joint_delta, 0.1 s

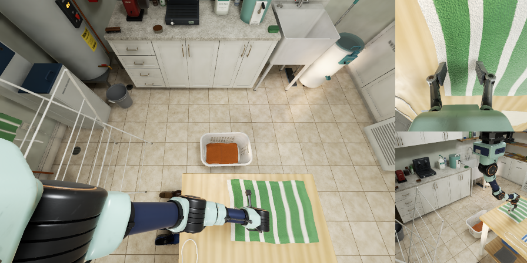R joints 9 24 48 0 -73 -99, 452 -72 44, 0 0 -100, 100 -1 0, 63. Torso joints 549. Base. Camera 200 56 925, 0 36 -93, 100 0 0

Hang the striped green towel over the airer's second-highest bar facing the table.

R500506480500514500500
